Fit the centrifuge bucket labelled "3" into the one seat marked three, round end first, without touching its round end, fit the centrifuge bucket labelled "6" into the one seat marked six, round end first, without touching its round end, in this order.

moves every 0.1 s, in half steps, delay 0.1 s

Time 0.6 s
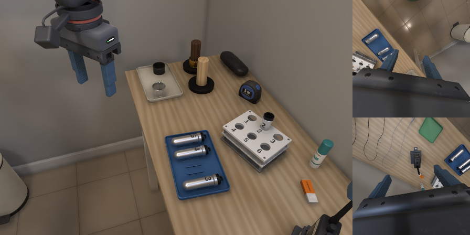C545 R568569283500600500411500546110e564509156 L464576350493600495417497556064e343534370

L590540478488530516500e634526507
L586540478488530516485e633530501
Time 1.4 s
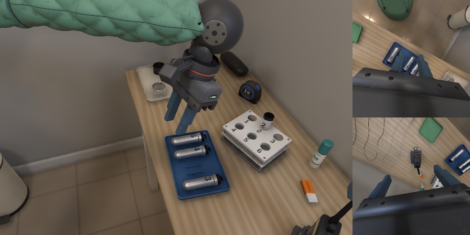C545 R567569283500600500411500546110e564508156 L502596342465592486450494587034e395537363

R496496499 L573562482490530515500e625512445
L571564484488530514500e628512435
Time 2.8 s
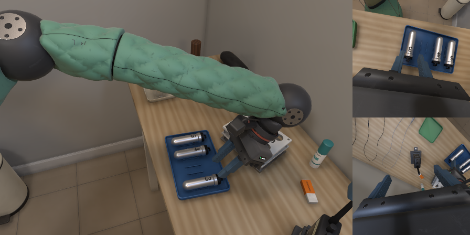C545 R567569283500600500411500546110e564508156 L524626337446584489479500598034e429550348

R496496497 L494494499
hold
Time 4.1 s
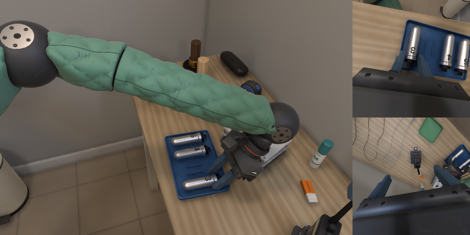C545 R567569283500600500411500546110e564508156 L521638336446584489479500598034e429556350

hold
L498496500500502500466
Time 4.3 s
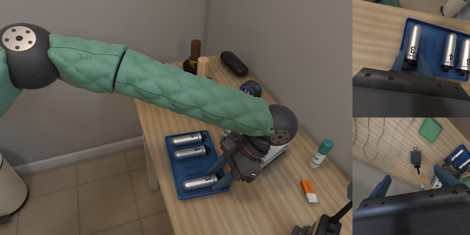C545 R567569283500600500411500546110e564508156 L521639336446584489479500598034e429556350

hold
hold
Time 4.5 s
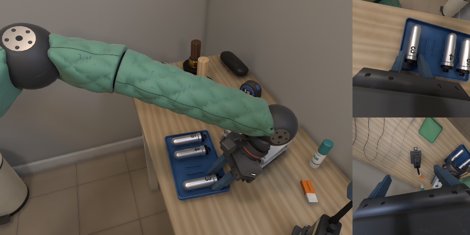C545 R567569283500600500411500546110e564508156 L521639336446583489480500598028e429556350

L496498499
hold
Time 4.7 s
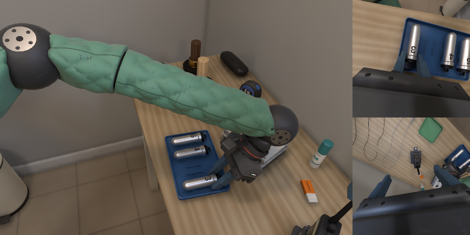C545 R567569283500600500411500546110e564508156 L521639336446583489480500598028e429556350

hold
L506472503503498494500
L515446508506496489500e505478491
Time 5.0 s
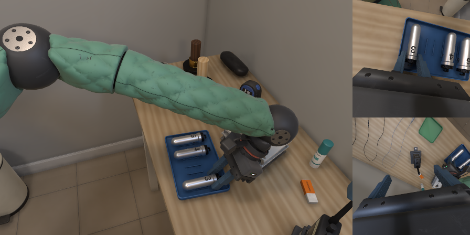C545 R567569283500600500411500546110e564508156 L521639336446584489480500598028e429556350

L522436513511494479500e495464493
L522448513514492472500e486466500
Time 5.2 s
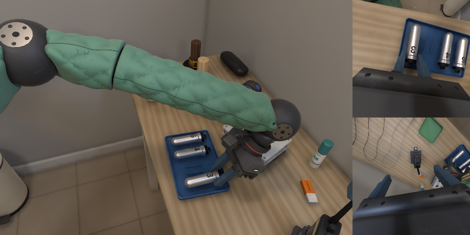C545 R567569283500600500411500546110e564508156 L524632337451587490478499598028e427550350

L524454514517490468500
L528458516517490466500
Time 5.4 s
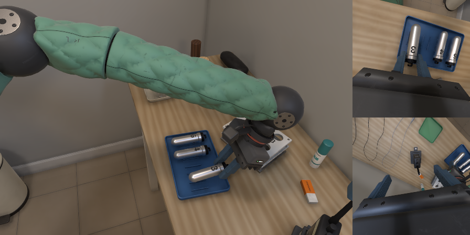C545 R567569283500600500411500546110e564508156 L526628339461592494475496597028e423545351

L530458518517490466500
L530462518515490468500
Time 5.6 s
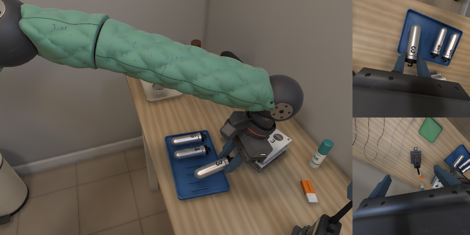C545 R567569283500600500411500546110e564508156 L531623341475597500470492595028e420542352

L530460518515490466500e486476500
L532462517517490466500
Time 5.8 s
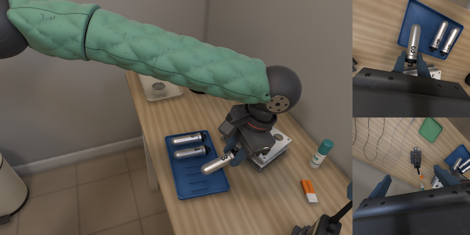C545 R567569283500600500411500546110e564508156 L533620343484599503466491594028e417538352

L532460517517490466500
L534462519517490466500
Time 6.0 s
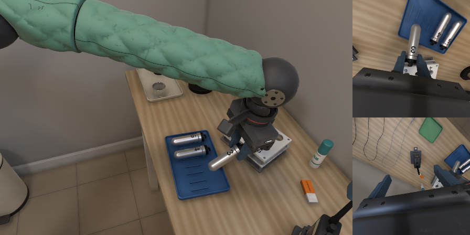C545 R567569283500600500411500546110e564508156 L537616345495599509462490592028e414535352

L533464521517490466500
L533464521517490466500
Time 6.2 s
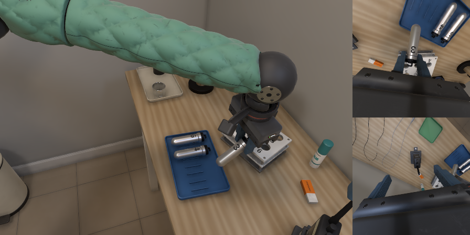C545 R567569283500600500411500546110e564508156 L542612347510598517456489589028e412532352

L533466521517490466500e497484495
L535466523517490466500e501484492
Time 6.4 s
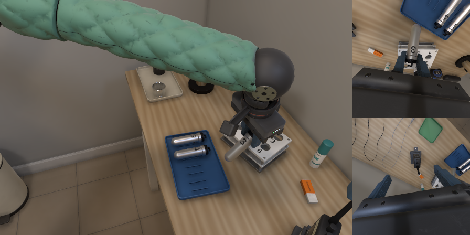C545 R567569283500600500411500546110e564508156 L546609350521595523451489587028e410529352

L535466521517490468500e505486491
L535468521517490468500e507492491
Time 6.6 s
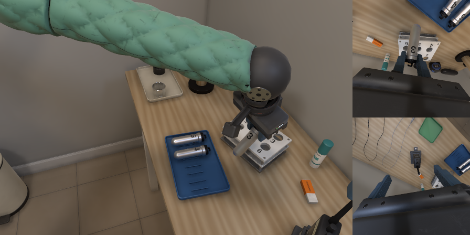C545 R567569283500600500411500546110e564508156 L550606352531590530447490584028e410526351

L535470521517490466500e512492490
L535472521517490466500e514496488
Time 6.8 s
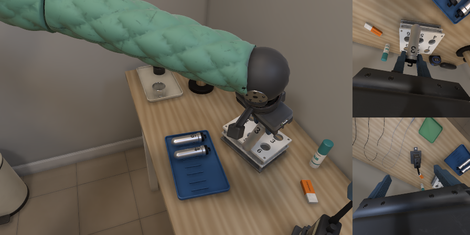C545 R567569283500600500411500546110e564508156 L553603354537586535444491582028e409524350

L537474523517490466500e520500489
L541476526517490466500e526506488
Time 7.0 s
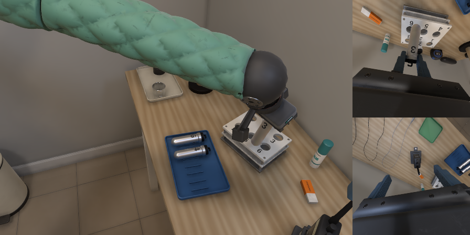C545 R567569283500600500411500546110e564508156 L558600357548577543439494579028e410523349

L543480526517490466500e532512488
L541492524517490468500e538524491
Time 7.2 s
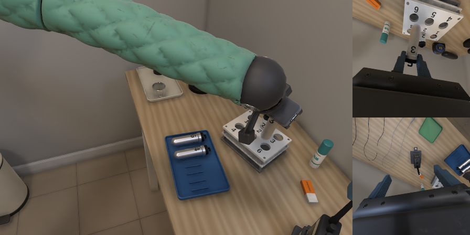C545 R567569283500600500411500546110e564508156 L563599360555568549436497577028e412522348

L535514521511494477500e541538498
L528532518508496485500e540548502
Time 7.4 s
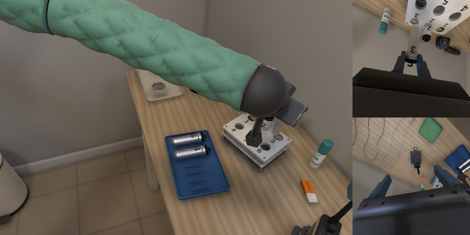C545 R567569283500600500411500546110e564508156 L567600362559560553434500575028e415524347

L515524510
hold
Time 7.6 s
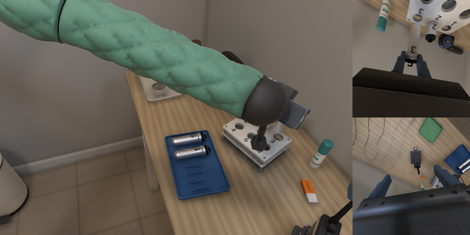C545 R567569283500600500411500546110e564508156 L569603364561558554433500574028e417528348

L496494499
hold
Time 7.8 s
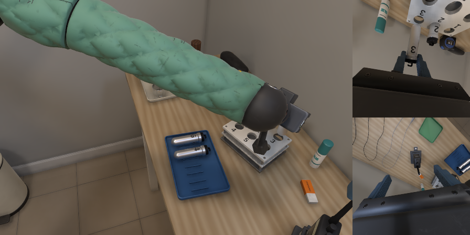C545 R567569283500600500411500546110e564508156 L569603364561558555433500574028e417527348

hold
hold
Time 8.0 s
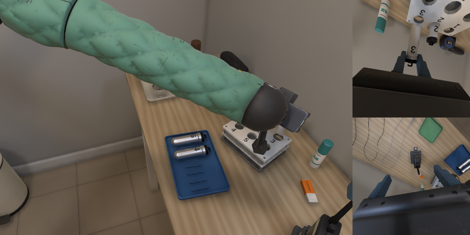C545 R567569283500600500411500546110e564508156 L569603364561558555433500574028e417527348

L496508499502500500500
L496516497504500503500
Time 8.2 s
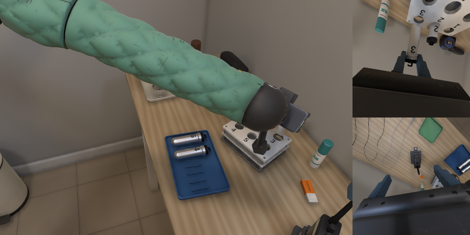C545 R567569283500600500411500546110e564508156 L569604364561558555433500574028e417528348

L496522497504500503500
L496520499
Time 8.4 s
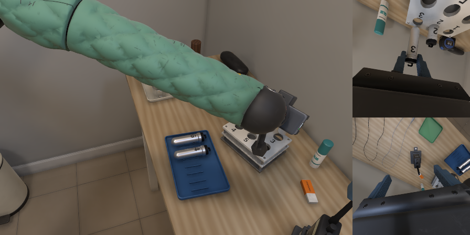C545 R567569283500600500411500546110e564508156 L569607363560557556433498574028e418529348

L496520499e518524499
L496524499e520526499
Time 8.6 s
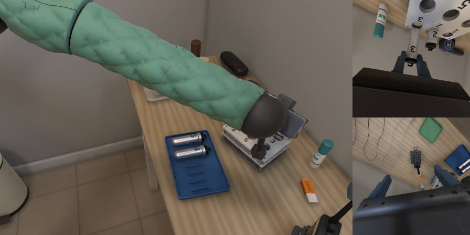C545 R567569283500600500411500546110e564508156 L569607363560557556433498574028e418530348

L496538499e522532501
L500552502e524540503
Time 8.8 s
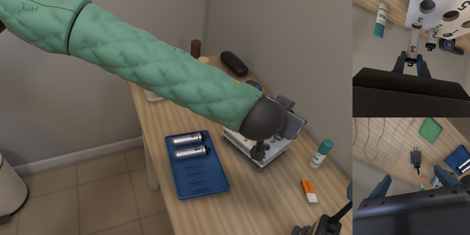C545 R567569282500600500411500546110e564508156 L569608363561555557433498574028e418530348

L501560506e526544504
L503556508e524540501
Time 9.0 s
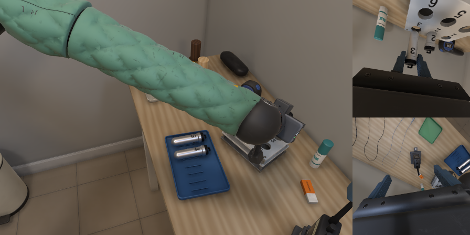C545 R567569283500600500411500546110e564508157 L569614363561556556433498574028e419533348

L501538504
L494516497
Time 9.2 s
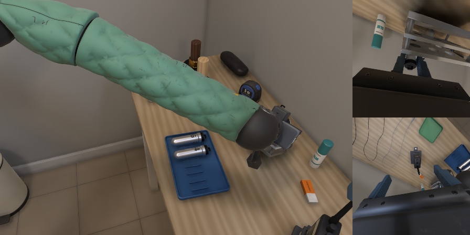C545 R568570284499600500411500546110e564508157 L570618364560557556433498574028e421536349

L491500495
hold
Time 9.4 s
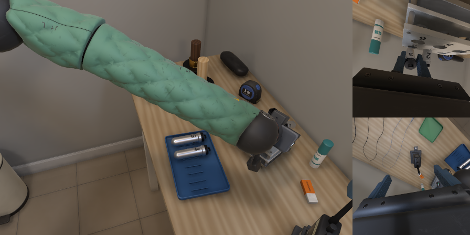C545 R567569283500600500411500546110e564508156 L569620364560558556433498574028e420536349

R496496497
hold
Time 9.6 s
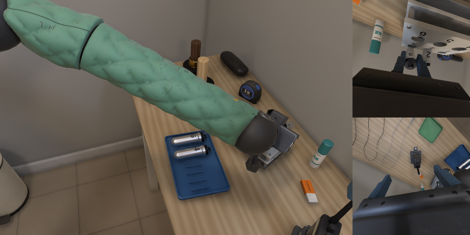C545 R567569283500600500411500546110e564508156 L569619363560557556433498574028e420536349

hold
hold
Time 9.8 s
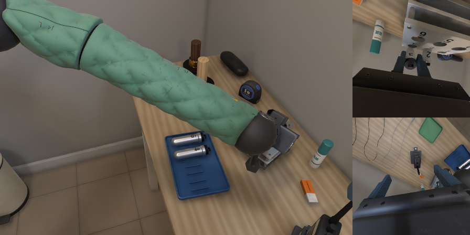C545 R567569283500600500411500546110e564508156 L569620364560558556433498574028e420536349

L496482497491496505500
L494468497482490512500
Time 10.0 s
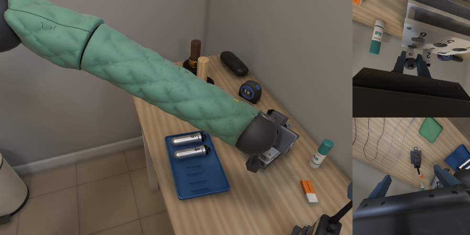C545 R567569283500600500411500546110e564508156 L569620364560558556433498574028e420536349

L496462499478486515500
L496470497475486519500e524506485
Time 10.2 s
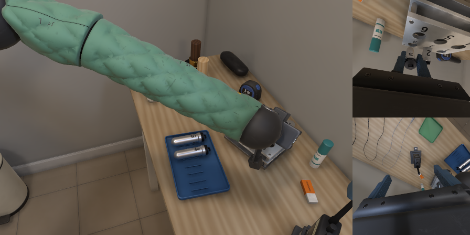C545 R567569283500600500411500546110e564508156 L569616364554565553430500571028e421534348

L498476500473486518500e528516488
L498474500471486518500e530524490
